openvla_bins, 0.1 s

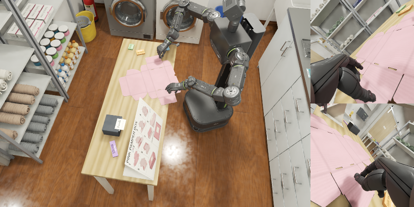R 43 -380 1861, -21 65 73, -73 39 -56, 0, tips 29 47 98, 17 48 106, 4 34 54, -8 31 49, -14 23 61. L 116 -94 1679, -28 46 84, 95 28 16, 44, tips 12 -3 106, 15 -78 107, 4 -41 87, -10 -43 90, -21 -49 87. Base. Camera 1448, 1 -52 -86

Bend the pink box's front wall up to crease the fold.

128 128 128 128 128 128 0 128 128 128 128 128 128 128 128 128 128 128 128 128 128 128 128 128 128 128 128 128 187 128 128 128 128 128 128 128 128 129 127 127 126 127 127 124 128 128 128
